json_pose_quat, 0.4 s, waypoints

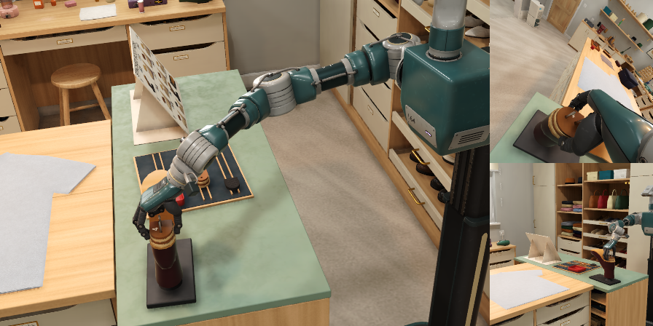R 760 -16 186, 1 2 -100, 98 -21 1, 53, tips 15 12 124, 23 79 125, 6 80 125, -10 43 56, -22 42 51. Base. Camera 879 1144 1129, -23 -80 -56, -95 31 -6
{"arm": {"position": [0.760, -0.016, 0.186], "rotation": [0.003, -0.776, -0.630, -0.009], "gripper": 0.053, "thumb": [0.015, 0.012, 0.124], "index": [0.023, 0.079, 0.125], "middle": [0.006, 0.080, 0.125], "ring": [-0.010, 0.043, 0.056], "little": [-0.022, 0.042, 0.051]}, "base": [0.000, 0.000, 0.000]}

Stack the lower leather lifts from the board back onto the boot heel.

{"arm": {"position": [0.760, -0.015, 0.185], "rotation": [0.003, -0.776, -0.630, -0.008], "gripper": 0.055, "thumb": [0.015, 0.010, 0.124], "index": [0.023, 0.081, 0.125], "middle": [0.006, 0.081, 0.125], "ring": [-0.011, 0.042, 0.056], "little": [-0.021, 0.042, 0.051]}}
